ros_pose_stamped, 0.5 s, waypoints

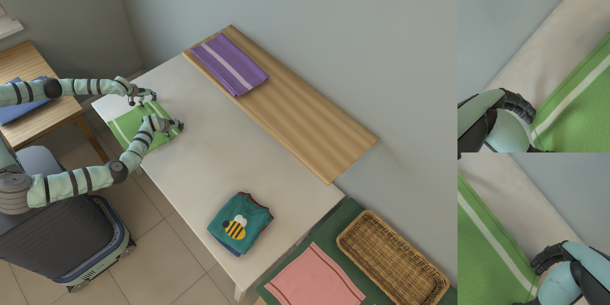R 682 -114 14, 0 0 -100, 100 9 0, 52, tips 13 7 104, 18 73 104, 4 71 105. L 682 118 16, 0 0 -100, -100 -1 0, 52, tips 13 -6 104, 16 -74 103, 4 -69 105. Base. Camera 330 -950 1276, 33 40 -86, 77 -63 0
right_pose: {position: {x: 0.6819, y: -0.1141, z: 0.0141}, orientation: {x: 0.674, y: 0.739, z: 0.002, w: 0.001}}
right_gripper: {position: 0.0521}
right_thumb: {thumb_x: 0.0132, thumb_y: 0.0071, thumb_z: 0.1036}
right_index: {index_x: 0.0179, index_y: 0.0730, index_z: 0.1037}
right_middle: {middle_x: 0.0035, middle_y: 0.0706, middle_z: 0.1046}
left_pose: {position: {x: 0.6816, y: 0.1183, z: 0.0158}, orientation: {x: -0.710, y: 0.705, z: -0.001, w: 0.000}}
left_gripper: {position: 0.0524}
left_thumb: {thumb_x: 0.0128, thumb_y: -0.0063, thumb_z: 0.1038}
left_index: {index_x: 0.0163, index_y: -0.0739, index_z: 0.1033}
left_middle: {middle_x: 0.0039, middle_y: -0.0687, middle_z: 0.1049}
base: {forward: 0.0000, left: 0.0000, turn_left: 0.000}

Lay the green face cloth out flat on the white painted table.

right_pose: {position: {x: 0.6934, y: -0.1158, z: 0.0121}, orientation: {x: 0.674, y: 0.739, z: 0.002, w: 0.001}}
right_gripper: {position: 0.0248}
right_thumb: {thumb_x: 0.0134, thumb_y: 0.0265, thumb_z: 0.1017}
right_index: {index_x: 0.0169, index_y: 0.0583, index_z: 0.1040}
right_middle: {middle_x: 0.0035, middle_y: 0.0645, middle_z: 0.1042}
left_pose: {position: {x: 0.6929, y: 0.1195, z: 0.0118}, orientation: {x: -0.710, y: 0.705, z: -0.001, w: 0.001}}
left_gripper: {position: 0.0205}
left_thumb: {thumb_x: 0.0136, thumb_y: -0.0269, thumb_z: 0.1017}
left_index: {index_x: 0.0178, index_y: -0.0588, index_z: 0.1040}
left_middle: {middle_x: 0.0037, middle_y: -0.0623, middle_z: 0.1041}
base: {forward: 0.0003, left: 0.0000, turn_left: 0.000}
